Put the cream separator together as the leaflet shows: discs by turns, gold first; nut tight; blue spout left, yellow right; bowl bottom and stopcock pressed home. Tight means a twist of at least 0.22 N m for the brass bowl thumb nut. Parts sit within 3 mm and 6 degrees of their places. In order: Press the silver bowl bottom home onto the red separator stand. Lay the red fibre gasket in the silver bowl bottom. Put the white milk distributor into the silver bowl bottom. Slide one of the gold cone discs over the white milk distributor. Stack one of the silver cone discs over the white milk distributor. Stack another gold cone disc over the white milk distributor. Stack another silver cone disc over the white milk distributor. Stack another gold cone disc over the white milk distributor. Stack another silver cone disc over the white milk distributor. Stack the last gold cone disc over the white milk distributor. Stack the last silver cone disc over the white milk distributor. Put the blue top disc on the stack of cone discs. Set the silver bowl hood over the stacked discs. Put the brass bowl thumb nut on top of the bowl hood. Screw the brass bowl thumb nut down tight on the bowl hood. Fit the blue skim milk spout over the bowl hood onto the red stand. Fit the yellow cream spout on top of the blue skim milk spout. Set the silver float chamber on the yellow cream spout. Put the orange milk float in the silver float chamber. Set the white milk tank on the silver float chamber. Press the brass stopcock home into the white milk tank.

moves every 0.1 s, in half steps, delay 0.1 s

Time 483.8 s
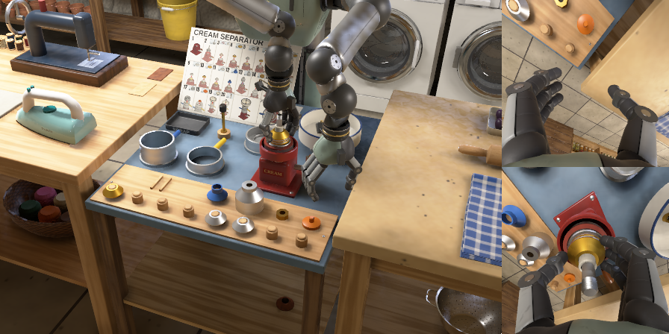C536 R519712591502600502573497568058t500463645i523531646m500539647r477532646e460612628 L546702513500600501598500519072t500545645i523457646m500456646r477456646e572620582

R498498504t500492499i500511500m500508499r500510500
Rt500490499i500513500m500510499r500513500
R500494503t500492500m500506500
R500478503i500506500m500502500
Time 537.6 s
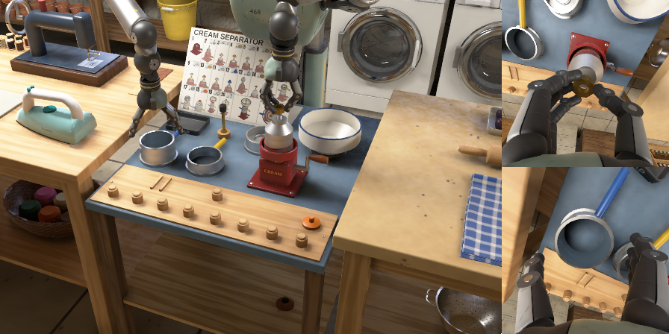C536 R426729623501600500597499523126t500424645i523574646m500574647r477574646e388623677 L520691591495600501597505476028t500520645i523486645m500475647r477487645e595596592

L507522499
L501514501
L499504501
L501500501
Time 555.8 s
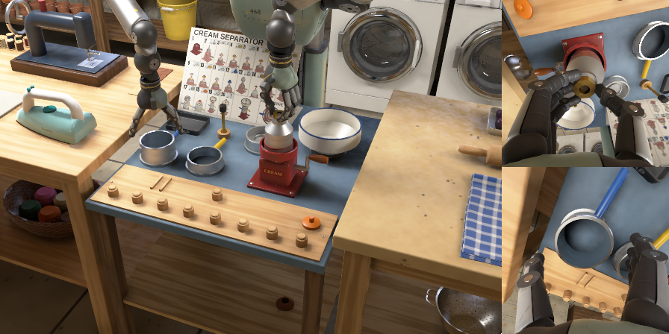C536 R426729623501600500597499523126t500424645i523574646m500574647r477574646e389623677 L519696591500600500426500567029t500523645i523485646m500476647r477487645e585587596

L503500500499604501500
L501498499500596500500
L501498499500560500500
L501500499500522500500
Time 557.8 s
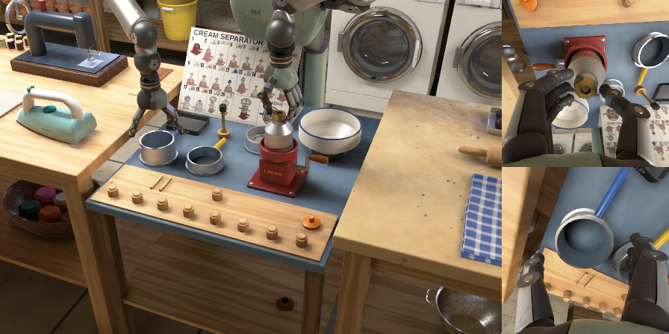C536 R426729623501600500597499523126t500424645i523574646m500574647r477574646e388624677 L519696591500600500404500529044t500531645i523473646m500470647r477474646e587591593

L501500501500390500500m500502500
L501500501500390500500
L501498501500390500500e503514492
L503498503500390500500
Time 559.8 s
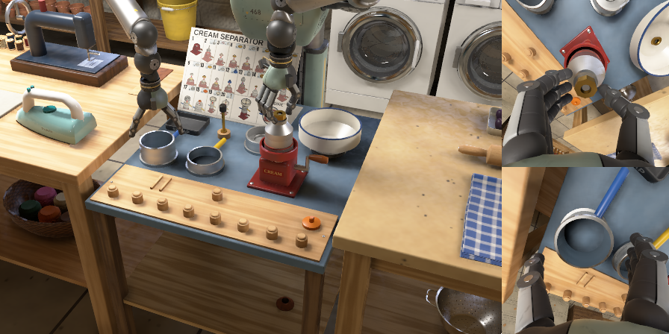C536 R426729623501600500597499523126t500424645i523574646m500574647r477574646e388624677 L519696591500600500576500565042t500531645i523472646m500471647r477472647e589599589

L501500501499434501500e500506497
hold
L501498501500498500500
hold
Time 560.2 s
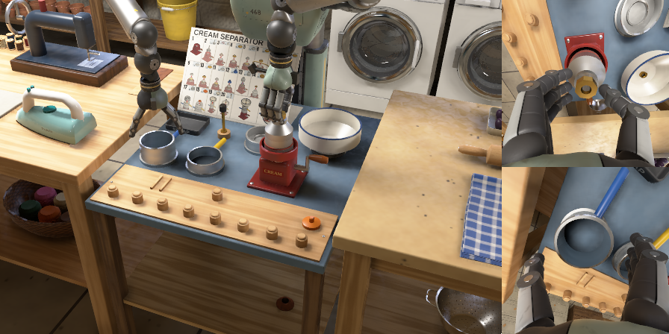C536 R426729623501600500597499523126t500424645i523574646m500574647r477574646e388623677 L519696591500600500554501584042t500531645i523472646m500471647r477472647e589600589

L503498503500502500500t500498500i500501501m500502500r500502500
L503500503500508500500t500495500i500504501m500505500r500506500
L501498501500516500500t500492500i500508500m500508500r500509500
L501498501500520500500t500489500i500510500m500510500r500511500
L501498501500526500500t500489500m500510500r500506500
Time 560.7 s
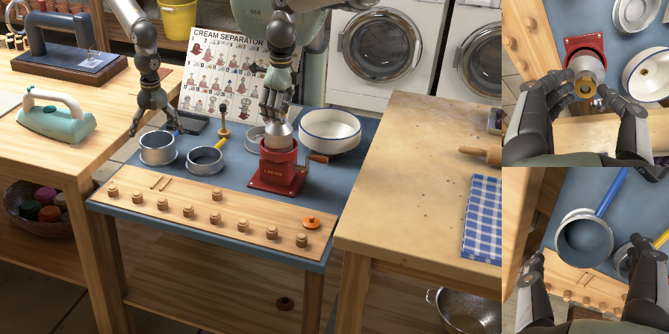C536 R426729623501600500597499523126t500424645i523574646m500574647r477574646e388623677 L519696591500600500561500579031t500526645i523477647m500477647r477478647e589600589

L501500501500556500500t500501500i500505500m500500499r500506500
L501500501500588500500t500497499i500501500m500503499r500501500e496490504
L503500500500602500500t500494498i500501499m500505498r500502499
L501500501500602500500t500490497i500502499m500507499r500503499
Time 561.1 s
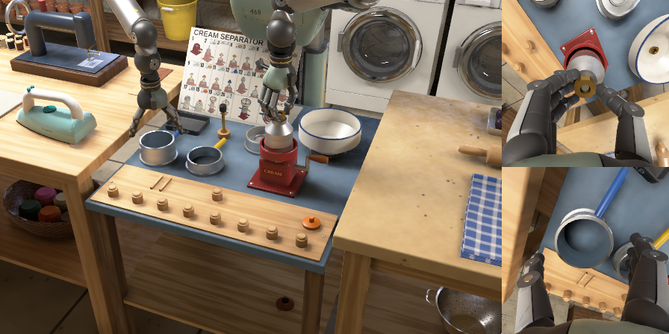C536 R426729623501600500597499523126t500424645i523574646m500574647r477574646e389624677 L519696591500600500591500541031t500525646i523483647m500476647r477484647e589598590

L501500501500604500500t500489497i500503499m500508498r500503499e494486505
L501498501500606500500t500490497
L500498503500604500500t500491497
L500500503500602500500m500509498e494486505
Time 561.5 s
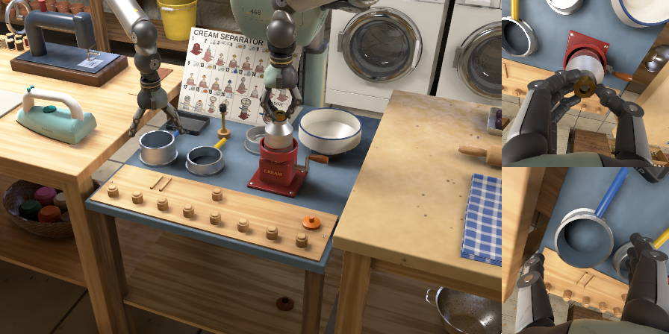C536 R426729623501600500597499523126t500424645i523574646m500574647r477574646e389624677 L519696591500600500594500466029t500523645i523485646m500476647r477487646e588596591

L500498503500606500500
L500498503500606500500
L500500503500604500500e493486507
L501498504500604500500
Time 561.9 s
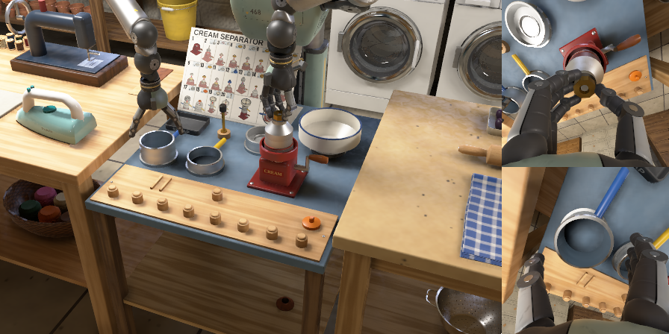C536 R426729623501600500597499523126t500424645i523574646m500574647r477574646e388623677 L519696591500600500542500409029t500523645i523485646m500476647r477487646e587592593

L501498504500604500500
L503500503500604500500e493486507
L503498503499604501500
L503498503499604501500
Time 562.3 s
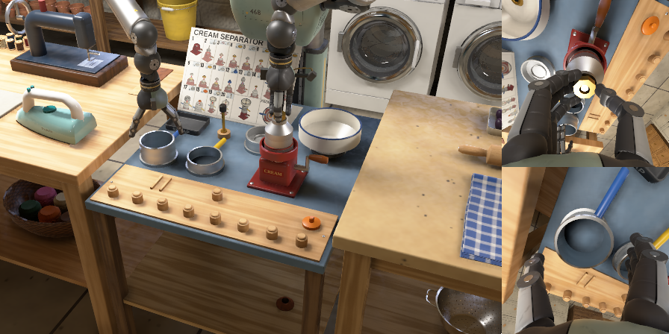C536 R426729623501600500597499523126t500424645i523574646m500574647r477574646e388623677 L519696591500600500466500406029t500523645i523485646m500476647r477487646e586589595

L503500503500604500500e488486508
L504498502500602500500e494496503
L504498502500602500500e500508494
L504500502499604501500
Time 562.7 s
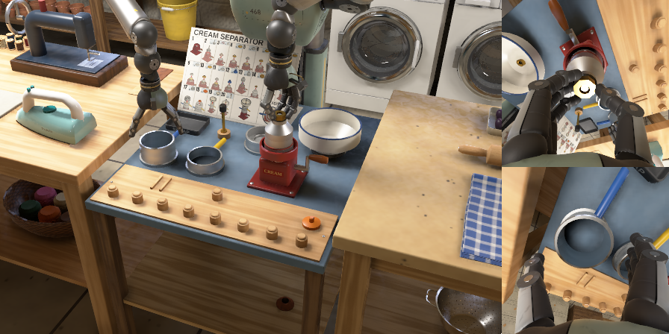C536 R426729623501600500597499523126t500424645i523574646m500574647r477574646e388623677 L519696591500600500409500457029t500523645i523485646m500476647r477487646e586588595

L504498502499604501500
L503498500499604499500e494500500
L503500500499604499500
L503498500500604500500
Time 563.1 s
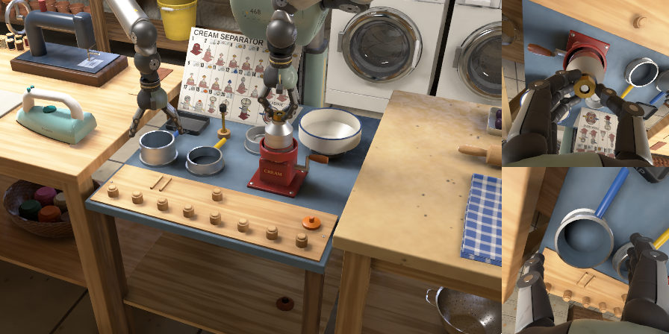C536 R426729623501600500597499523126t500424645i523574646m500574647r477574646e388623677 L519696591500600500406500534029t500523645i523485646m500476647r477487646e585587596

L503498500501604501500
L504500499499604501500e506512492
L503498500499602501500
L501498499500596500500
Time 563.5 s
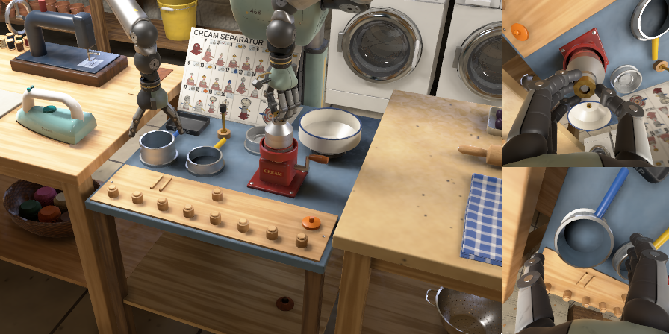C536 R426729623501600500597499523126t500424645i523574646m500574647r477574646e389623677 L519696591500600500449500586029t500523645i523485646m500476647r477487646e585587596

L501498499500562500500
L501498499
hold
hold
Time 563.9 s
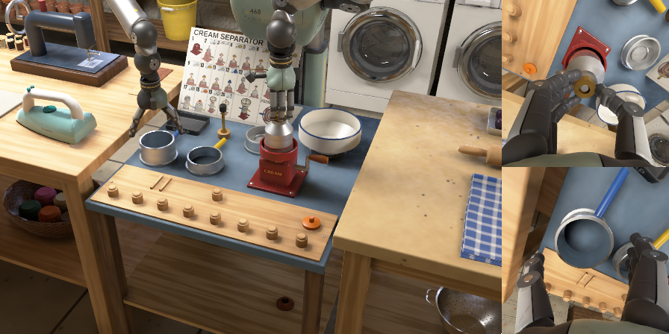C536 R426729623501600500597499523126t500424645i523574646m500574647r477574646e389623677 L519696591500600500493500600029t500523645i523485646m500476647r477487646e585587596

L501498499500510500500t500496499m500504499
L501498499500518500500t500499500m500500501
L501498499500522500500t500501500i500499500m500499500r500499500
hold
